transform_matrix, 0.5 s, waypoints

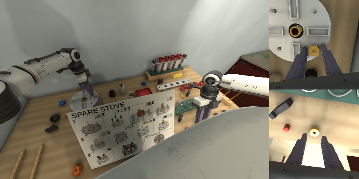R 171 -458 867, -40 5 -91, -11 -99 0, 37. L 625 80 903, 0 0 -100, 100 4 0, 36. Base. Head -24 49. Camera 142 -32 1370, 60 -27 -75, -41 -91 0
right matrix: 0.908 -0.113 -0.404 0.171 -0.103 -0.994 0.046 -0.458 -0.406 0.000 -0.914 0.867; gripper: 0.037
left matrix: -0.036 0.999 0.002 0.625 0.999 0.036 -0.001 0.080 -0.002 0.002 -1.000 0.903; gripper: 0.036
base: 0.000 0.000 0.000
head: -0.418 0.849

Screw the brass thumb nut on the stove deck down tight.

right matrix: 0.908 -0.113 -0.404 0.171 -0.103 -0.994 0.046 -0.457 -0.406 0.000 -0.914 0.866
left matrix: -0.680 0.733 0.001 0.625 0.733 0.680 0.001 0.080 0.000 0.001 -1.000 0.904; gripper: 0.000
